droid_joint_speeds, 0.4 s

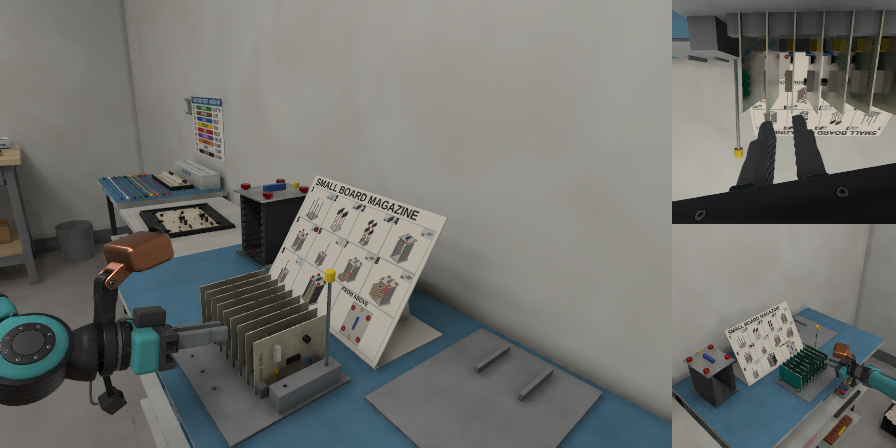R joints 52 -12 134 -69 -41 41, 530 -370 115, 96 -21 -20, 17 96 -23, 17. Base. Camera 267 -825 463, 72 61 -32, 66 -75 4

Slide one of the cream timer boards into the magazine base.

[0.14, 0.15, -0.07, -0.09, -0.25, 0.34, 0.84, 0.000, 0.000, 0.000]
